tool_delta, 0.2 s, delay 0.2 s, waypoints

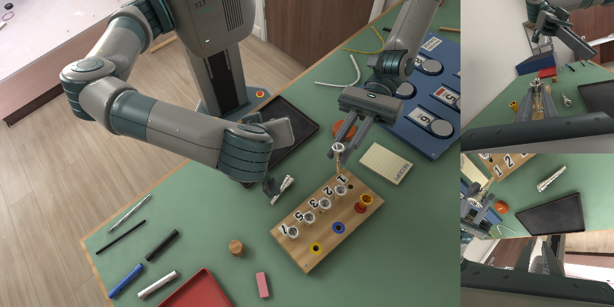R -12 562 383, 11 73 67, -98 19 -5, 24. L 142 605 316, -60 15 -79, -77 17 62, 20. Camera 735, -15 86 49, 99 17 0

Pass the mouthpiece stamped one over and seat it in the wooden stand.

R500500500500500499500 L468455511506487476480
